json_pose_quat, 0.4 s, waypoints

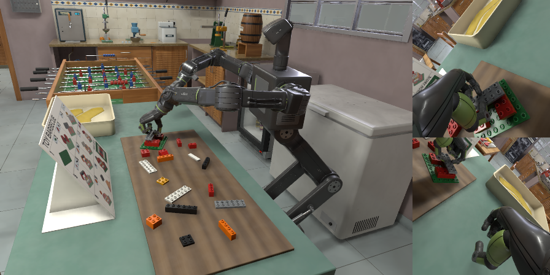R 487 -227 87, 0 0 -100, 94 34 0, 13, tips 17 27 107, 17 67 108, 6 43 74, -10 40 67, -22 39 60. L 607 30 46, -1 -1 -100, -96 29 0, 8, tips 18 -31 107, 18 -62 108, 7 -45 63, -11 -43 56, -22 -42 51. Base. Camera 606 1221 581, -19 -89 -42, -98 19 4
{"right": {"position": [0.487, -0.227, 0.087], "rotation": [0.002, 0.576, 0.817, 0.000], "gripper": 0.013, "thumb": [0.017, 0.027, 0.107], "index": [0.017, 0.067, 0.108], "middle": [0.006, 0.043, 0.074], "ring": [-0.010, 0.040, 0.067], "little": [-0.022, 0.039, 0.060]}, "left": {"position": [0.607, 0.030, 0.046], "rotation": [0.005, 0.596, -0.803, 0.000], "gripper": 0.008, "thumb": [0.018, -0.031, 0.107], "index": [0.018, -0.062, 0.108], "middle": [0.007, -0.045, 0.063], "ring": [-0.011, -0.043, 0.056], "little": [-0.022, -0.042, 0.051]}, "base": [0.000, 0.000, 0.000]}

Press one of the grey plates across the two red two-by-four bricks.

{"right": {"position": [0.487, -0.226, 0.087], "rotation": [0.003, 0.576, 0.817, 0.000], "middle": [0.006, 0.044, 0.074], "little": [-0.021, 0.039, 0.059]}, "left": {"position": [0.609, 0.032, 0.040], "rotation": [0.005, 0.595, -0.803, 0.001], "gripper": 0.000, "thumb": [0.018, -0.035, 0.105], "index": [0.018, -0.057, 0.105], "ring": [-0.011, -0.044, 0.056], "little": [-0.021, -0.041, 0.052]}}
